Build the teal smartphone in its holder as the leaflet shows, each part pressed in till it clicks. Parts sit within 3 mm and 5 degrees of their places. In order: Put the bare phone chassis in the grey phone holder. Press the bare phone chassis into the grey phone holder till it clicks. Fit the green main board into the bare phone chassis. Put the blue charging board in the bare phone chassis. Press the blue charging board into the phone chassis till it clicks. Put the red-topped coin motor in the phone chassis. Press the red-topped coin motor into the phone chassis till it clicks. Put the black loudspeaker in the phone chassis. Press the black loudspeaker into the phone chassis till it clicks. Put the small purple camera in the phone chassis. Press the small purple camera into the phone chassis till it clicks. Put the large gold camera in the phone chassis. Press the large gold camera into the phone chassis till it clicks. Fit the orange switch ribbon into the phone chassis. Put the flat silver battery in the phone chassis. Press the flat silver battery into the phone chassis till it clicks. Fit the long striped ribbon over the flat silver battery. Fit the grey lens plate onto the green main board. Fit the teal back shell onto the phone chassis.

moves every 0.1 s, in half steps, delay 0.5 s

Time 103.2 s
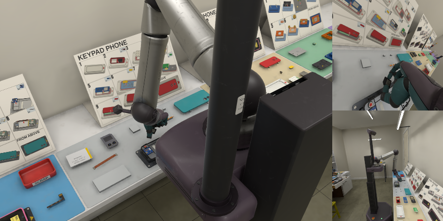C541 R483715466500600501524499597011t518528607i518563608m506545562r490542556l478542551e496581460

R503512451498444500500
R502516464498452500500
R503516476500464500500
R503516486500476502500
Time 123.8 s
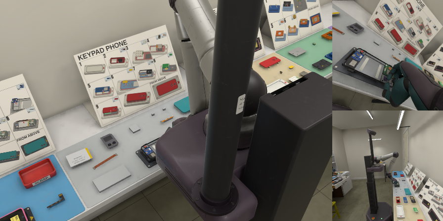C541 R508719456500600500455500590001t518535607i518559608m506543574r490540566l479539560e513589470

R559518638502484500500t500499500
R551532618502486500500
R537540582502490500500
R521538550502494500500
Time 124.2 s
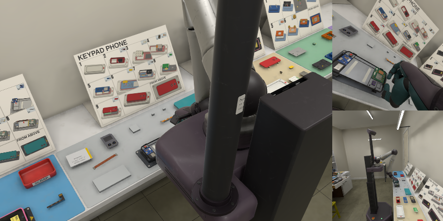C541 R512713466499600501451499587006t518532607i518562608m506543574r490540566l479539560e518580468

R509526523
hold
hold
hold
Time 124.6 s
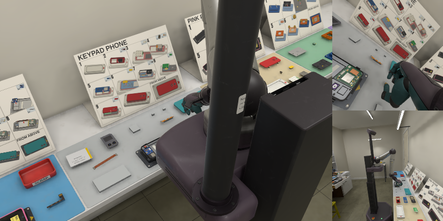C541 R521716488499600501444498583007t518531607i518563608m506543574r490540566l479539560e531577469

hold
hold
hold
hold
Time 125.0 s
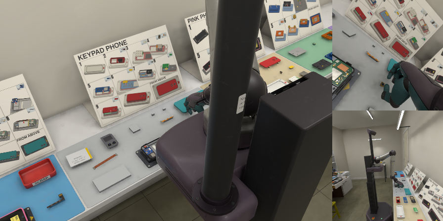C541 R523720493499600502443498582007t518531607i518563608m506543574r490540566l479539560e534582471

R500504498
R501508496500498500500
R501518496
R501524496
R501524496
R501520496
R500512498
hold
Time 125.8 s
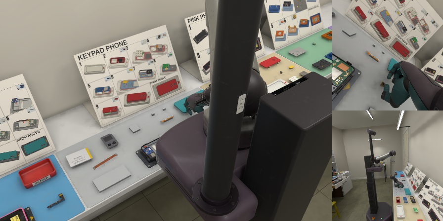C541 R523721492499600502442498582007t518531607i518563608m506543574r490540566l479539560e534583471

hold
hold
Rt500505500i500494500
hold
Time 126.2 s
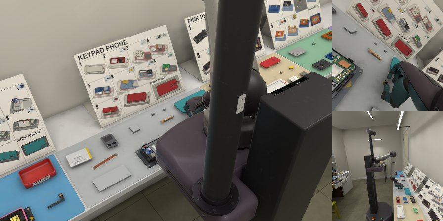C541 R523725492499600502442498581007t518531607i518563608m506543574r490540566l479539560e534586472

Ri500494500
Ri501494499
Rt500498499i501498498
Rt500501498i501496497m500500498r500501498l500501498
Rt501505496i501495496m500500497r500500497l500500497
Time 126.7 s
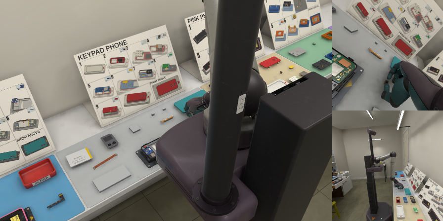C541 R523726492499600502442498581004t518533607i518560609m506543574r490540566l479539560e534587473

Rm500500497l501500497
Rt501507497i501494498m500500497r500500497l501500497
Rm500500497r500500497
Rm500500497r500500497l500500498
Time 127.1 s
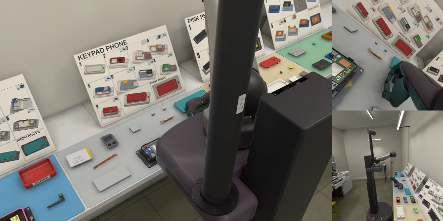C541 R523726492499600502442498581001t518533607i519556608m506543574r490540566l479539560e534587473

Rm500500497r500500497l500500498
hold
Rm500500497r500501497l500501498
hold
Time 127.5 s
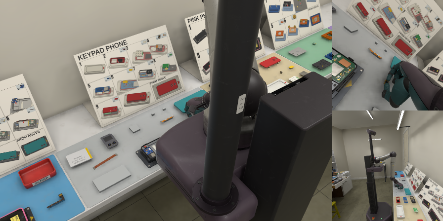C541 R523726492499600502442498581001t518534606i519556608m506543570r490540562l479539556e534587473

R500494498m500500497l500501498
R500486498m500501498r499501498
R498474491
R494464482
R488458464498502498500m500501499r500502499l500501499
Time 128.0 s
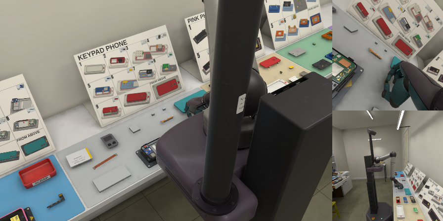C541 R523726492499600502442498581001t518534607i519556609m506544566r491540558l479540553e534587473

R479456446498504498500
R468462423497506497500
R462468407497506497500
R458478396497506497500
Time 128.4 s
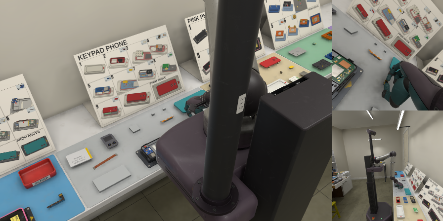C541 R523723492499600502442498581001t518534607i519556609m506544564r490541556l478541551e534586472

R459488392497506497500
R464502404497506497500
R471516422
R480524450496504499500
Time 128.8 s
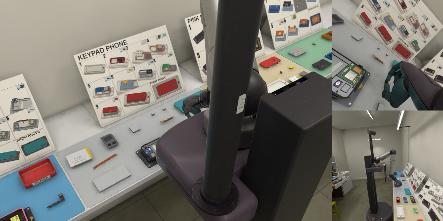C541 R519717483500600501444499583002t518534607i519556609m506545563r490543556l478542551e530579470

R490524473
R496518489
hold
hold
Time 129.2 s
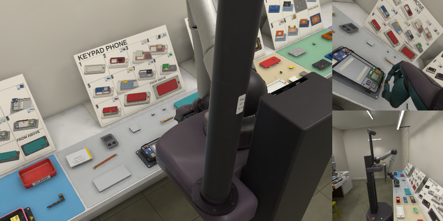C541 R512715467501600499447502585002t518534607i519556609m506545563r490543556l478542551e521578468

hold
hold
hold
hold
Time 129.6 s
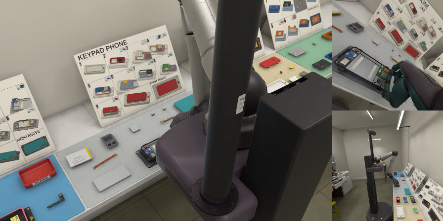C541 R510719462502600497448503585002t518534607i519556609m506545563r490543556l478542551e517584469

hold
R502500498504498501500
R503502497505494503500
R503506497
R503508497
R502510498
R502508498
R502506498
hold
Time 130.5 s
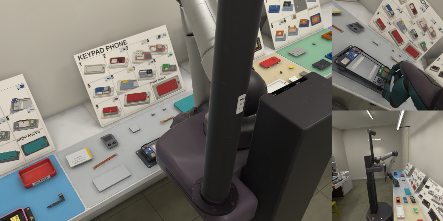C541 R510719462501600499447502585002t518534607i519556609m506545563r490543556l478542551e517585470

R500502498
Rt500505497i500495497
Rt500502499i500498499
Rt500499500i500501500
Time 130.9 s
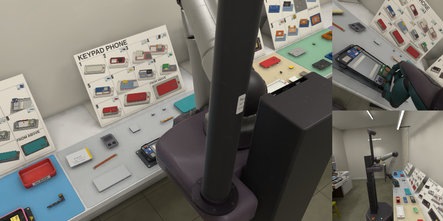C541 R510721462500600500446501584002t518534607i519556609m506545563r490543556l478542551e517588470

Rt500497500i500503500
hold
Rt500501500i500504500m500499504r500499502l500499501
Rm500499505
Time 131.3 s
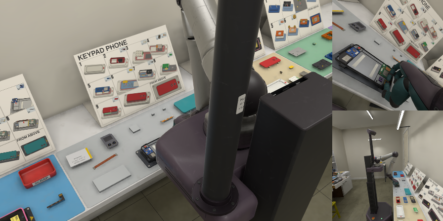C541 R510721462500600500446501584002t518534607i519556609m506545563r490543556l478542551e517588471

Ri500503500l500499501
R500498500r500500502l500500501
R500494500l501500502
R502488498
